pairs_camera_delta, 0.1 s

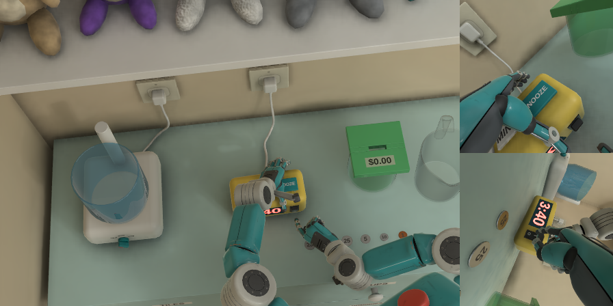R 185 148 1446, 17 -49 86, -96 -27 3, 0, tips 21 51 62, 19 73 80, 4 27 42, -6 25 39, -14 24 36. L 122 73 1468, 42 42 80, -9 90 -42, 63, tips 11 24 71, 14 -85 72, 3 -85 73, -8 -86 70, -20 -81 57. Camera 1427, -8 -43 -90

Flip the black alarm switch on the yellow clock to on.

R: position x=-1 y=-5 z=+4 thumb thumb_x=+0 thumb_y=+0 thumb_z=+0 index index_x=+0 index_y=+0 index_z=+0 middle middle_x=+0 middle_y=+0 middle_z=+0 ring ring_x=+0 ring_y=+0 ring_z=+0 little little_x=+0 little_y=+0 little_z=+0 | L: position x=+0 y=+0 z=+1 rotation rx=+0.1 ry=+0.0 rz=+0.0 thumb thumb_x=-1 thumb_y=-2 thumb_z=+2 index index_x=+0 index_y=+5 index_z=+3 middle middle_x=+0 middle_y=+5 middle_z=+3 ring ring_x=+0 ring_y=+5 ring_z=+4 little little_x=+1 little_y=+4 little_z=+4
